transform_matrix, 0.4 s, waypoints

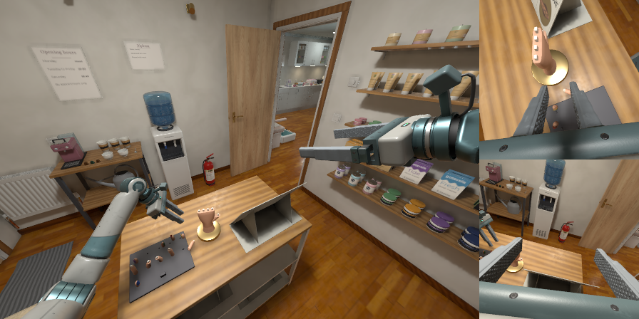R 524 -184 670, 76 50 -41, 59 -80 12, 128. L 636 316 217, 20 -45 -87, -93 -35 -3, 38. Base. Camera 146 5 841, 85 5 -52, 6 -100 0
right matrix: 0.268 0.591 0.761 0.524 0.334 -0.798 0.502 -0.184 0.904 0.119 -0.411 0.670; gripper: 0.128
left matrix: 0.292 -0.935 0.202 0.636 -0.820 -0.353 -0.450 0.316 0.493 -0.034 -0.870 0.217; gripper: 0.038
base: 0.000 0.000 0.000

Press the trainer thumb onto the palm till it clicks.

right matrix: 0.267 0.590 0.762 0.524 0.334 -0.798 0.501 -0.184 0.904 0.120 -0.410 0.670
left matrix: 0.467 -0.849 0.248 0.536 -0.816 -0.521 -0.250 0.424 0.341 -0.086 -0.936 0.127; gripper: 0.034
